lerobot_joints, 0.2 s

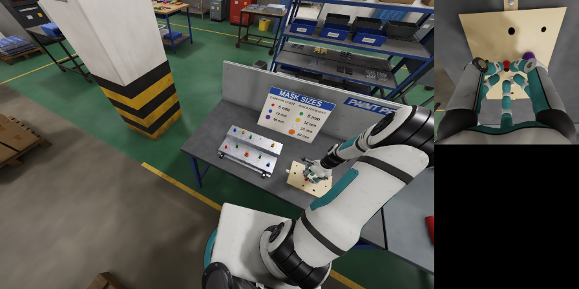R joints 30 39 110 0 31 41, 486 -248 65, 0 0 -100, 31 -95 0, 28, tips 0 -22 147, 21 -7 146, 13 18 146, -13 18 146, -21 -7 147. Torso joints 789. Base. Camera 14 203 866, 57 14 -81, 24 -97 0
{"j1.pos": 30.3, "j2.pos": 39.1, "j3.pos": 110.2, "j4.pos": 0.3, "j5.pos": 30.8, "j6.pos": 41.3, "grip.pos": 18, "thumb_x.pos": 0.0, "thumb_y.pos": -22.1, "thumb_z.pos": 146.5, "index_x.pos": 20.8, "index_y.pos": -6.8, "index_z.pos": 146.3, "middle_x.pos": 12.9, "middle_y.pos": 17.9, "middle_z.pos": 146.5, "ring_x.pos": -13.2, "ring_y.pos": 17.8, "ring_z.pos": 146.4, "little_x.pos": -21.3, "little_y.pos": -7.1, "little_z.pos": 146.8, "t1.pos": 788.8, "forward.pos": 0.0, "left.pos": 0.0, "turn_left.pos": 0.0}

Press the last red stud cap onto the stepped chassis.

{"j1.pos": 30.2, "j2.pos": 39.1, "j3.pos": 110.4, "j4.pos": 0.1, "j5.pos": 30.6, "j6.pos": 41.5, "grip.pos": 18, "thumb_x.pos": 0.0, "thumb_y.pos": -22.2, "thumb_z.pos": 146.5, "index_x.pos": 21.4, "index_y.pos": -6.6, "index_z.pos": 146.1, "middle_x.pos": 12.9, "middle_y.pos": 18.0, "middle_z.pos": 146.4, "ring_x.pos": -13.2, "ring_y.pos": 17.6, "ring_z.pos": 146.3, "little_x.pos": -21.3, "little_y.pos": -7.2, "little_z.pos": 146.9, "t1.pos": 788.9, "forward.pos": 0.0, "left.pos": 0.0, "turn_left.pos": 0.0}
